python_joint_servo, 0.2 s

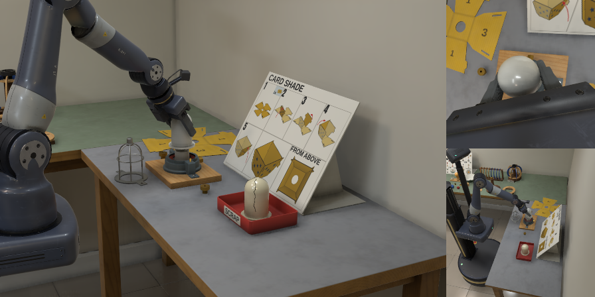R joints -27 25 101 1 19 0, 514 230 130, 51 26 -82, 45 -89 0, 57. Torso joints 395. Camera -25 -1437 632, 35 89 -30, 93 -37 0
arm.servo_j([-0.467, 0.428, 1.767, 0.009, 0.330, -0.007])
arm.gripper.move(0.057)
torso.move(0.395)

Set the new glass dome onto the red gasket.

arm.servo_j([-0.466, 0.472, 1.787, 0.013, 0.267, -0.011])
arm.gripper.move(0.051)
